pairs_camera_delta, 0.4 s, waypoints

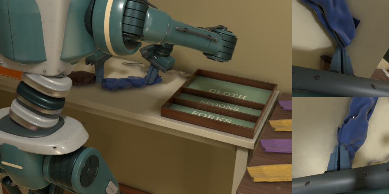R 15 -65 1619, -31 77 56, -74 -57 37, 3. L -168 -65 1607, -2 89 45, -43 40 -81, 2. Base. Camera 719, 1 -89 -46

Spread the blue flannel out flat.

R: position x=-5 y=-17 z=-8 rotation rx=-2.2 ry=+5.0 rz=+3.7 grip=+2 | L: position x=+0 y=+0 z=+0 rotation rx=+0.0 ry=+0.1 rz=+0.1 grip=-2 | base forward=+0 left=+0 turn_left=+0.0
